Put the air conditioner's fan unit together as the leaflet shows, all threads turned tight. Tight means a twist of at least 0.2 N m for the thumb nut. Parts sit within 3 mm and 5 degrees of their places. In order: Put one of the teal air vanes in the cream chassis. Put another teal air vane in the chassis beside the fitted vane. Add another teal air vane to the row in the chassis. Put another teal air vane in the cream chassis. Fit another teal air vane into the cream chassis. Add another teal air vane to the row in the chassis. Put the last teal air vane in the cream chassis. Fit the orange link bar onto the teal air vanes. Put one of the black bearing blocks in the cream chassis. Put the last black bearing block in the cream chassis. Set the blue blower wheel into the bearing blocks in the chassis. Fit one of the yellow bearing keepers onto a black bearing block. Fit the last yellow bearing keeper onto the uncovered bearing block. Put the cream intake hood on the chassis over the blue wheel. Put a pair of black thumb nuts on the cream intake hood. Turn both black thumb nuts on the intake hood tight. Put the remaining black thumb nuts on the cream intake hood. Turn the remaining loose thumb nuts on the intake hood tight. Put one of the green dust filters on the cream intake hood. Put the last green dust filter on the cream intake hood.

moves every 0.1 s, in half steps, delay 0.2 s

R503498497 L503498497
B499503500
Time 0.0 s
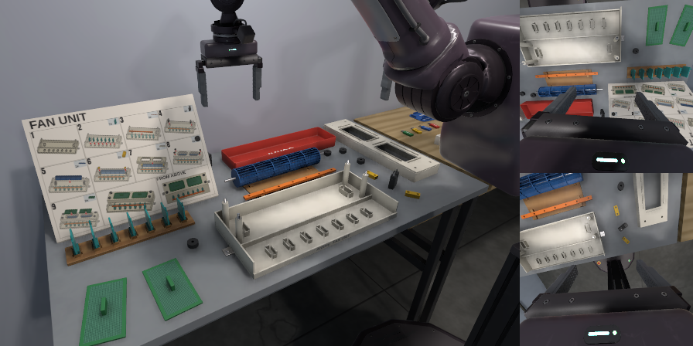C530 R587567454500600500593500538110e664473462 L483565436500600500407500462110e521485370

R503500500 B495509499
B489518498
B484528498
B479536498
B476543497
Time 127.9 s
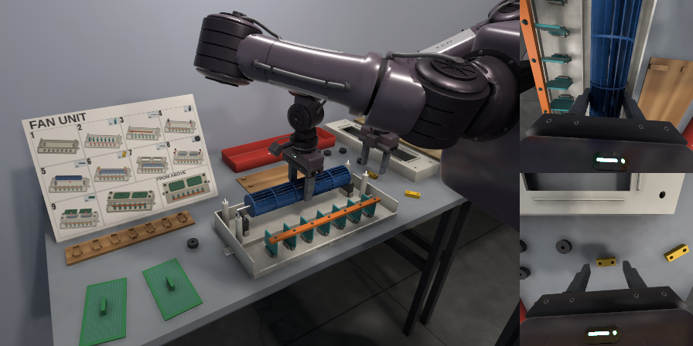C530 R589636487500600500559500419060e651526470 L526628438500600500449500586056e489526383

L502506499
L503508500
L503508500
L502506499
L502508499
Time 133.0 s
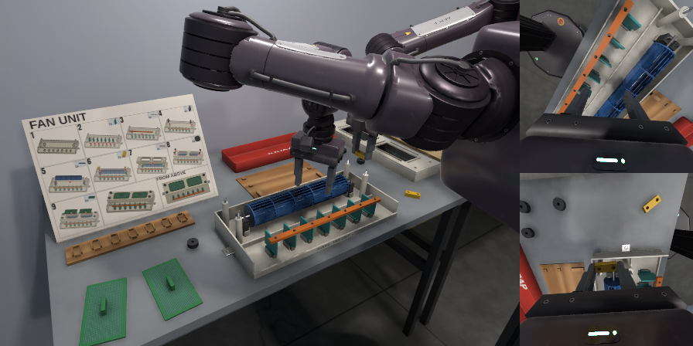C530 R571615468500600500553500415039e640517465 L532613422500600501411499546065e485524369

R482548479500502503500 L503498500
R496536493
R504518499
hold
hold
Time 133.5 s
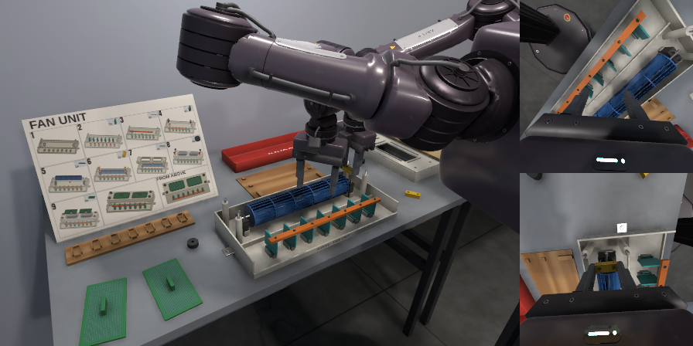C530 R563624460500600500550500413039e631523463 L533612420500600500408500539065e486523368

hold
R502500499
R500504497
R502508496
R502508496502500499500
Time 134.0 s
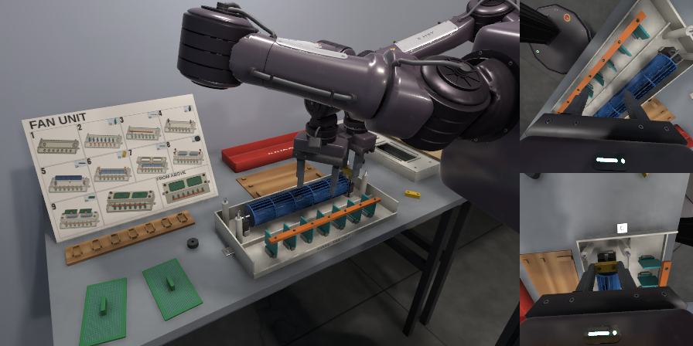C530 R563624460500600500550500413039e631523463 L533612420500600500408500539065e486523368

R502508496
R500510497
R502510499
R503508500
R503508500
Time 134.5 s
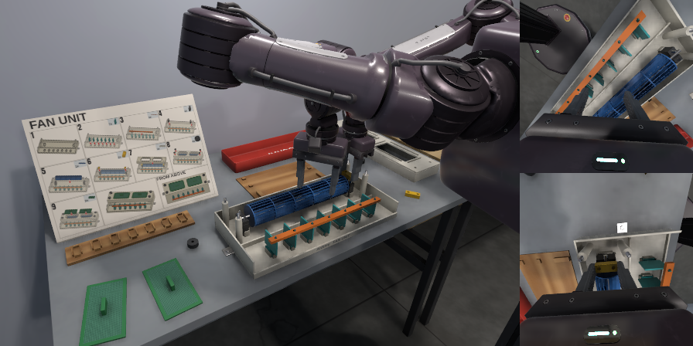C530 R562627459500600500550500413039e629525463 L533612420500600500408500539065e486523368

R503510497
R503510497
hold
hold
hold
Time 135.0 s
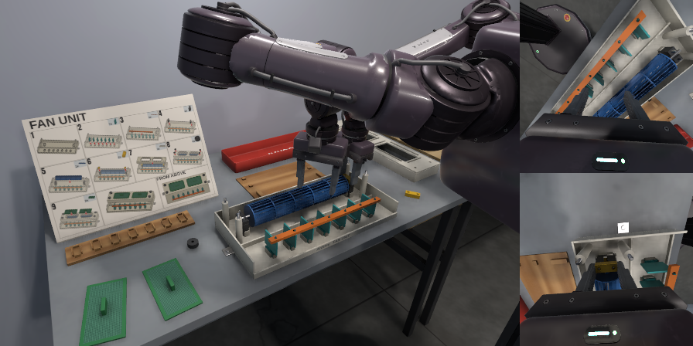C530 R562630459500600500550500413039e629526463 L533612420500600500408500539065e486523368

R503498500
hold
R502500499
hold
R503498497
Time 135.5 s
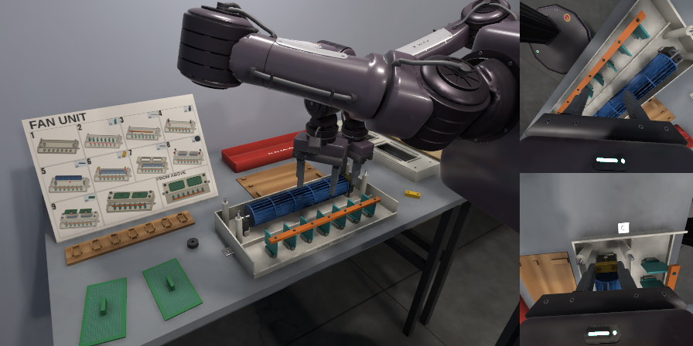C530 R562630459500600500550500413039e629526463 L533612420500600500408500539065e486523368

hold
R503498500
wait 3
R502500499500500500510
R503502497
hold
R504502499
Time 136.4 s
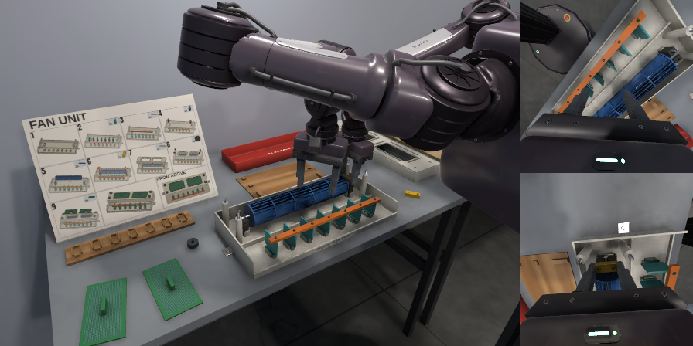C530 R562630459500600500550500413039e629526463 L533612420500600500408500539065e486523368

hold
hold
hold
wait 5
R502490499
R502472499
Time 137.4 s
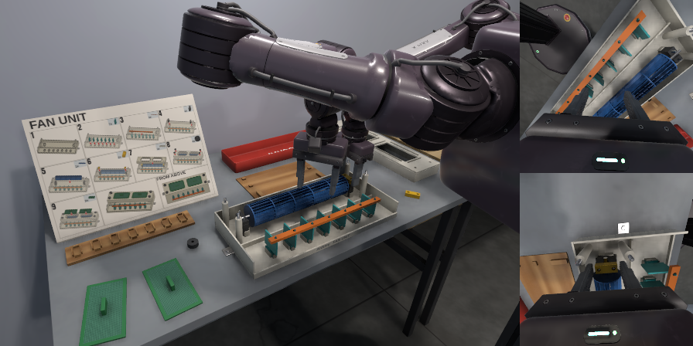C530 R562630459501600500550500413049e629527463 L533612420500600500408500539065e486523368

R508452503500502500500 L510500502500500500496
R522430513500510500500 L528500511
R540428529500522500500 L549500524
R564454548498534501500 L575502536500498503500
R582482562498542501500 L593502547e548478614
